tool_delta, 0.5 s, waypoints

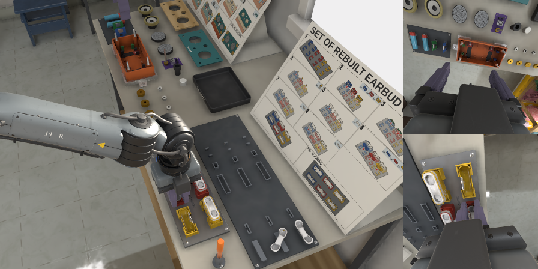R -55 757 469, 1 100 -3, -92 0 -39, 18. L -242 606 1039, 0 100 0, 36 0 -93, 94. Base. Camera 1552, 0 75 66, 100 0 0

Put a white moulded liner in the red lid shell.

R499500503500500500515 L500500500
